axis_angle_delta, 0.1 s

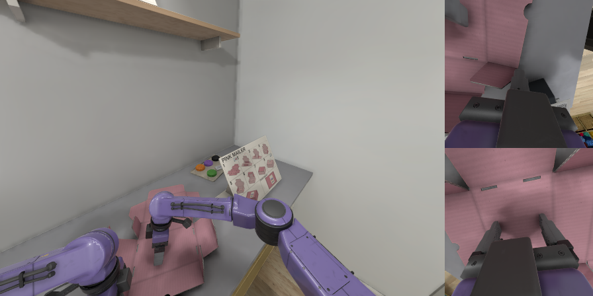R 530 101 818, -1 23 -97, 100 4 0, 83. L 372 177 857, -9 0 -100, -100 -4 9, 0. Base. Camera 134 -27 1389, 87 -26 -42, -29 -96 0

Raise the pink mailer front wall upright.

right position: 0.2 -0.1 -1.0; rotation: -0.23 0.28 0.93 0.5; gripper: 8.4
left position: 2.3 0.1 2.2; rotation: 0.03 -1.00 0.00 3.2
base: 0.0 0.0 0.0
